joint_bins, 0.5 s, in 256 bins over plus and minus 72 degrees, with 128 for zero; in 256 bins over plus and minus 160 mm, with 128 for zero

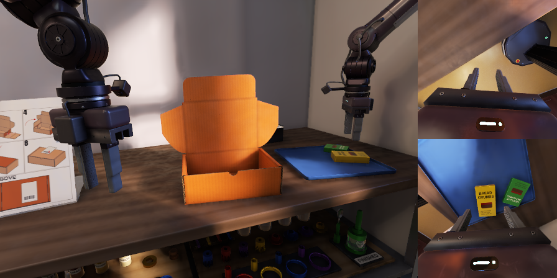R joints 54 76 -97 92 -48 -10 59, 349 -439 95, 0 0 -100, 69 -72 0, 76. L joints 31 69 -63 110 -67 -27 70, 337 309 141, 0 0 -100, -77 -64 0, 40. Torso joints 945. Base. Camera -44 323 293, 84 -48 -26, -50 -86 -5

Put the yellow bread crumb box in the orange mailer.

122 112 118 107 144 132 128 176 128 128 128 128 128 128 128 92 128 128 128 128
